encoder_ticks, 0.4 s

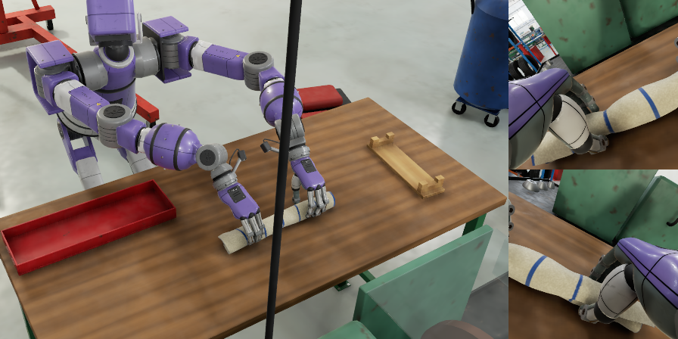R joints 124 -7 -90 32 -121 49 -126, 777 72 902, 20 15 -97, 98 -2 20, 35, tips 15 19 124, 21 66 125, 4 72 125, -13 76 122. L joints 129 36 -100 58 78 -39 36, 775 236 903, 20 -14 -97, -98 -5 -20, 37, tips 15 -19 124, 21 -70 125, 4 -72 125, -13 -76 122. Torso joints 306. Base. Camera 1791 -622 2065, -65 44 -62, 54 84 4
3456,1973,1021,2413,675,2603,612,35,15,19,124,21,66,125,4,72,125,-13,76,122,3512,2455,911,2708,2940,1601,2459,37,15,-19,124,21,-70,125,4,-72,125,-13,-76,122,306,0,0,2048

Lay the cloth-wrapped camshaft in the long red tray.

3456,1972,1021,2412,675,2602,611,16,15,23,124,21,58,126,4,64,125,-13,66,122,3511,2455,911,2708,2940,1601,2458,14,15,-25,124,21,-62,125,4,-63,126,-13,-66,122,306,0,0,2048
